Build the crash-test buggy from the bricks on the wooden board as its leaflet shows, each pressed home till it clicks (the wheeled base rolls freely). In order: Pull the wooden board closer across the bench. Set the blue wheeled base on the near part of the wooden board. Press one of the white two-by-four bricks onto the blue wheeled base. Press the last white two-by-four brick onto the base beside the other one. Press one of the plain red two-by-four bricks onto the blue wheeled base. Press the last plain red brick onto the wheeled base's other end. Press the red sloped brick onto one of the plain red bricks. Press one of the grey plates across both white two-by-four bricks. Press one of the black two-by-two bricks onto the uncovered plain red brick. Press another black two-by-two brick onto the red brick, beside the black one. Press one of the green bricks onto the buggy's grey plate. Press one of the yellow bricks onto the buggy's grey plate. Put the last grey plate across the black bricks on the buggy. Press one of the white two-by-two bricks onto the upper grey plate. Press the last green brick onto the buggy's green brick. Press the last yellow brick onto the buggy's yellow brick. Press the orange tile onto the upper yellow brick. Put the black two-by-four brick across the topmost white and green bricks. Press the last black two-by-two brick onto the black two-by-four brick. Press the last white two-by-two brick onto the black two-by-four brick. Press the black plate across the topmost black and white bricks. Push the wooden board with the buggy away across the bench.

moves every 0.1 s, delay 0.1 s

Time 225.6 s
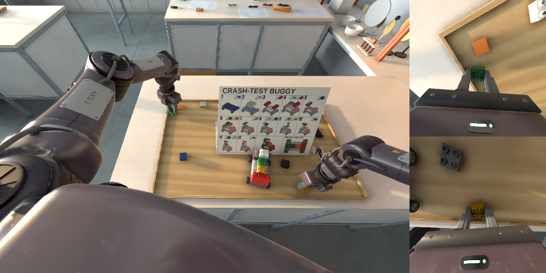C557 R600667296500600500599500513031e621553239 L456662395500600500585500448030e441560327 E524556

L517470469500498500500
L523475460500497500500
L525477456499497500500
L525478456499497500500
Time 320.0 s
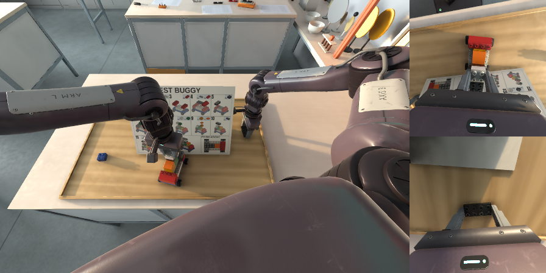C558 R550668362500600499486501599063e589554317 L467638315500600501403500522030e412539274 E475557

hold
L500499498
hold
hold
hold
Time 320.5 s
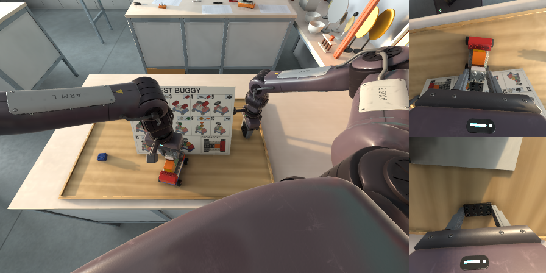C558 R550668362500600499486501599063e590554317 L467638315500600501403500522041e413539274 E475557

R500488498 L499489498
R500476497 L498478497
R500466492 L494473489
R500460485500502500500 L488474479
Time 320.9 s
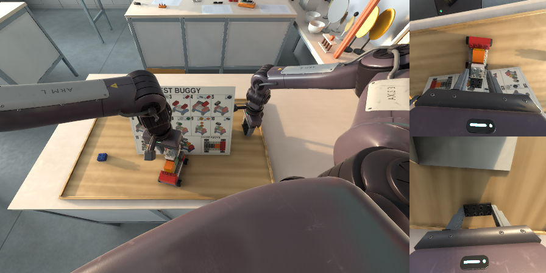C558 R550661361500600499486500599063e592552315 L467632314500600501403500523041e412536272 E475557

R500456476500503500500 L481480469e476486481
R499456469500504500500 L475487461e471489476
R497457465500505500500 L473491459e473486473
R494459464499505500500 L474491459e475482470
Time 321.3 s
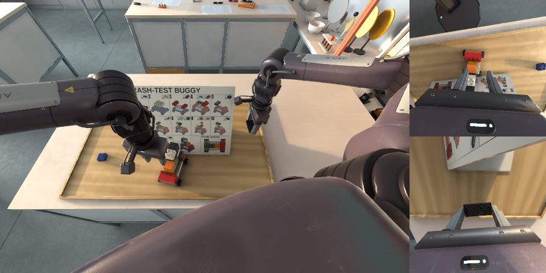C558 R550642351499600501491499600063e602548307 L458624300500600501403500522041e400531264 E475557

R485464465499505500500 L475491460e475486468
R474472466499506499500 L476492462
R461486471499506499500 L478494467
R451498477499505500500e469485530 L482495473
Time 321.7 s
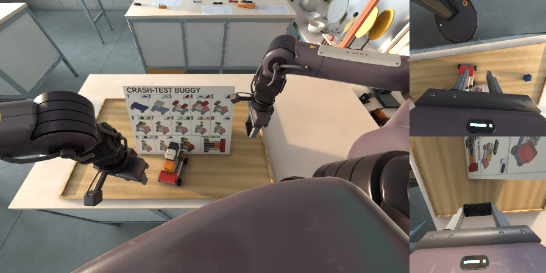C558 R541628338500600501500499600063e606546303 L447621284500600501403500522041e389525250 E475557

R447504482499505500500e461480534 L487496481
R448504485500505500500e455485533 L492497488
R448503485500505501500e452484529 L497498493
R447501486500505501500e448485526
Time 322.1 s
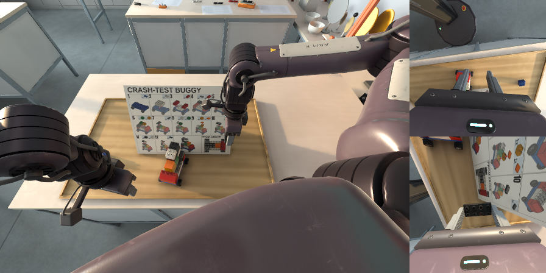C558 R519630330500600500507500600063e591540317 L443619277500600501403500522041e384525241 E475557

R448498487500504501500e446488521
R447496487500504501500
R447494488500504500500
R447494487500504500500e446492508
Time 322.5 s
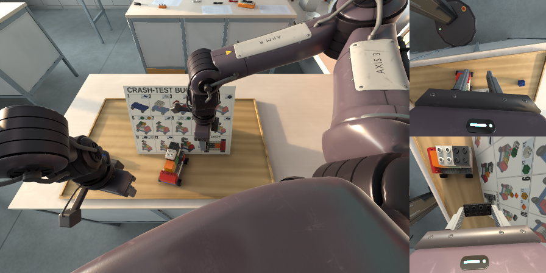C558 R496629325500600500514500599063e568534326 L443619277500600501403500522041e384525240 E475557

R449494489500504501500e448488502 L500500499
R454494490500504501500e454493499
R463498491500504500500e461500498
R473504493500503500500e470504498
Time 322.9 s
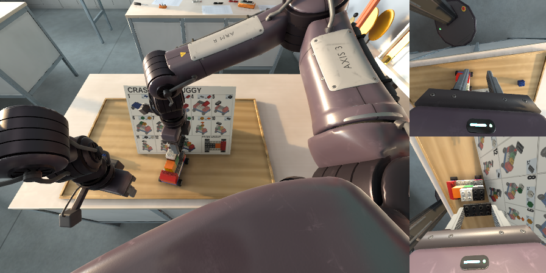C558 R475627320500600500520500598063e546531328 L443619277500600501403500522041e384525240 E475557

R485508496500502501500
R495509499
R501505500
R502501499
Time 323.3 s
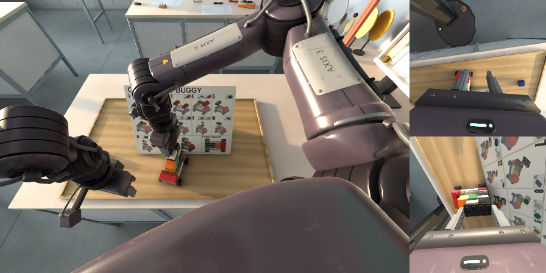C558 R469630319500600500523500597063e537533327 L443619277500600501403500522041e384525240 E475557

hold
R501499499500501500500
hold
hold
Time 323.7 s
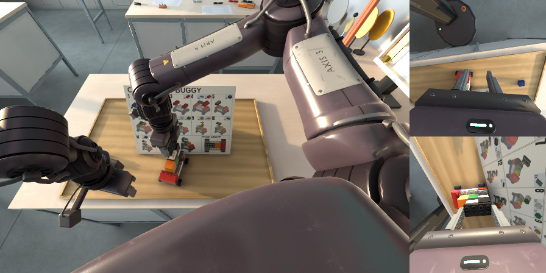C558 R469630319500600500524500597063e537533327 L443619277500600501403500522041e384525240 E475557

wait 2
R502500499 L502499499
R503500499
L502499499
hold
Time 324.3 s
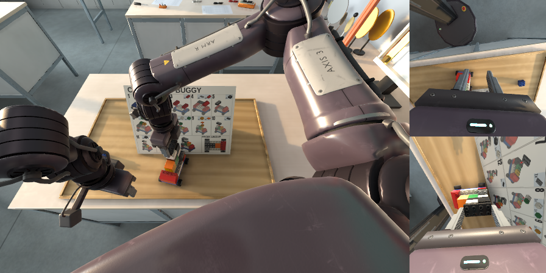C558 R469631319500600500524501597063e537533327 L443619277500600501403500522041e384525240 E475557

hold
R502503500500499500500
R503505500
R502504500
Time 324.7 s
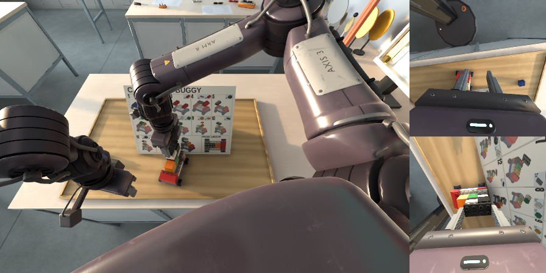C558 R469631319500600499523501597063e537533327 L443619277500600501403500522041e384525241 E475557

hold
hold
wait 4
R501500499
R501501499
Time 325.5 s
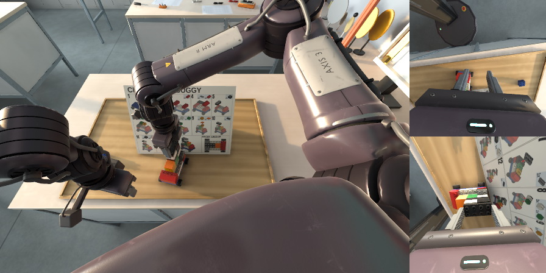C558 R469632320500600499523501597063e537534328 L443619277500600501403500522041e384525241 E475557

R501502499
R501503499
R501505499
R501507499
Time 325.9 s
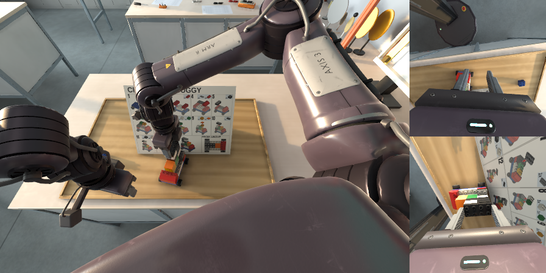C558 R469633320500600499523501597063e537535328 L443619277500600501403500522041e384525241 E475557

R501514499
R501520499
R502518500
hold
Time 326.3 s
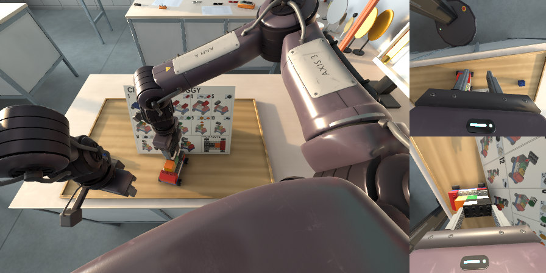C558 R469636320499600500523500597064e536536329 L443619277500600501403500522041e384525242 E475557

hold
R502508498
hold
hold
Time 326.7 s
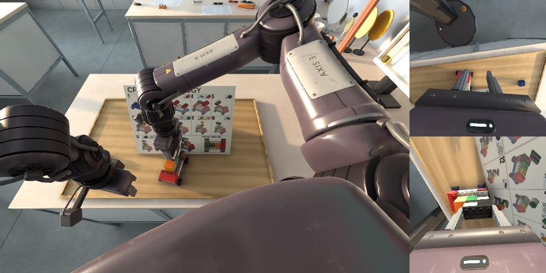C558 R469637320499600500523500597063e536537329 L443619277500600501403500522041e384525241 E475557

hold
R502505500
R501502501500500500511
R501501501
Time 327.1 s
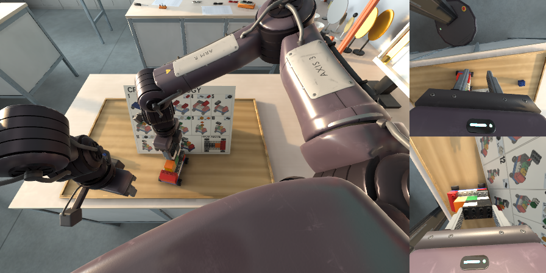C558 R469637320499600500523500597063e536537329 L443619277500600501403500522041e384525241 E475557

R501500499
hold
hold
hold
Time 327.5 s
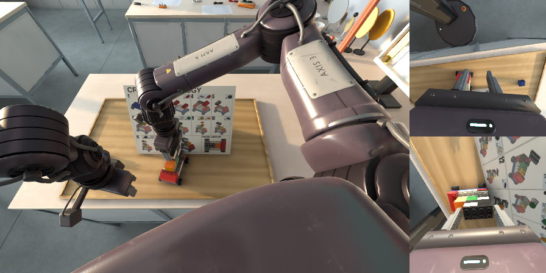C558 R469637320500600500523500597074e536537328 L443619277500600501403500522041e384525240 E475557

R501499499
hold
hold
R501490499
R501482499e501488498
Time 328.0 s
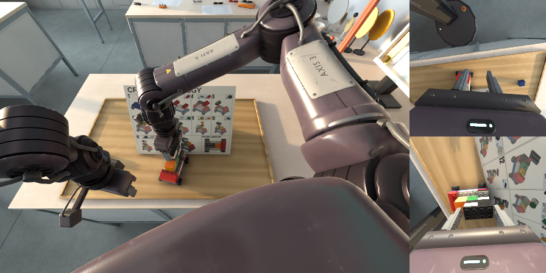C558 R469637320500600500523500597074e536537328 L443619277500600501403500522041e384525241 E475557

R501483499
R502489498
R502494498
hold
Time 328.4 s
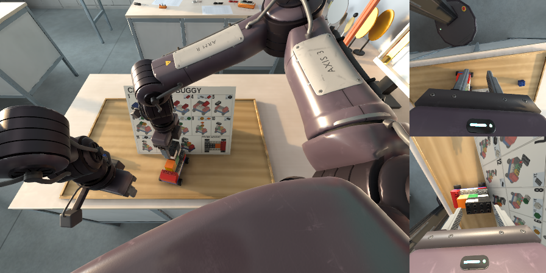C558 R469631320500600500523500597074e538533328 L443619277500600501403500522041e384525241 E475557

hold
R501500499500500500463
R501500499
hold
hold
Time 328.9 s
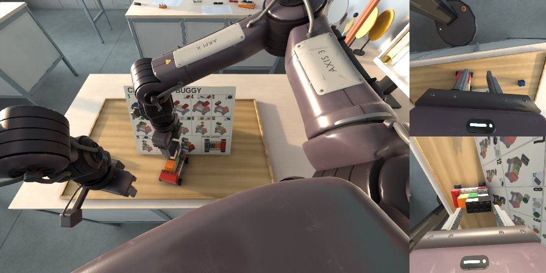C558 R470630320500600500523500597074e538533327 L443619277500600501403500522041e384525241 E475557

hold
hold
hold
hold
R501505499
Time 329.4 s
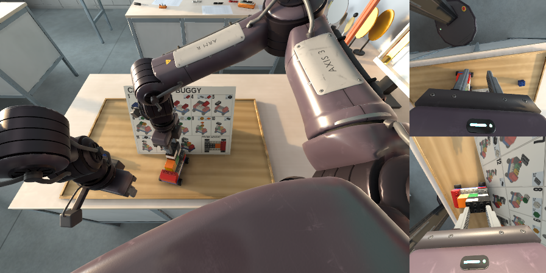C558 R470631320500600500523500597037e538533327 L443619277500600501403500522041e384525241 E475557

R501510499
R501510499
R501510499
R501514499
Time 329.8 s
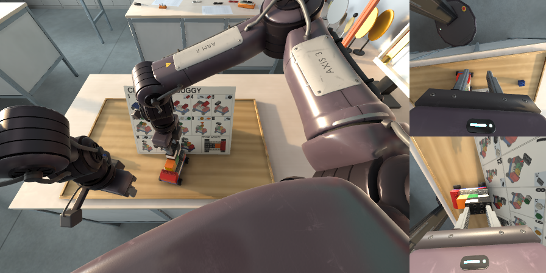C558 R469632320500600500523500597037e537534328 L443619277500600501403500522041e384525241 E475557

R501517499
R501517500
hold
hold
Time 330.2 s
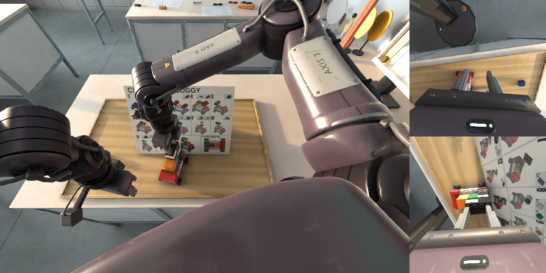C558 R468633321499600500523500597037e536535329 L443620278500600501403500522041e383525243 E475557

hold
hold
R501511499
R501505499
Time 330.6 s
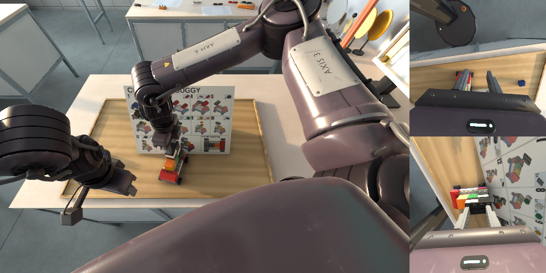C558 R468633321500600500523500597037e536535329 L443620278500600501403500522041e383525242 E475557

R501499499
R501494498
R501493498
R502495497
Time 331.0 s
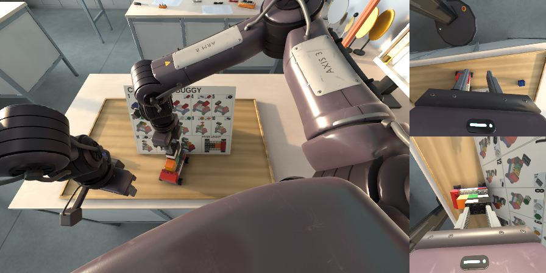C558 R469631320500600500523500597037e538534327 L443619277500600500403500522041e384525240 E475557

hold
hold
R505491495500499500493 L498504500500504500488
R512484489500498500500e509489498 L495508501500508500500
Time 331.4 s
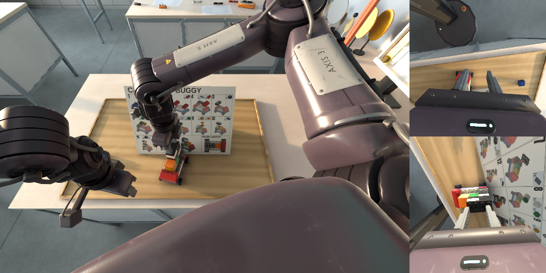C558 R469630320500600500523500597037e538533328 L443619277500600501403500522041e384525241 E475557

R522492478500495500500e517492500 L493511501500512500500
R532507467500492500500e519502502 L490514502501515501500
R535519465500492500500e516509503 L489516503501516501500
R533527467500494500500 L489516503500517500500
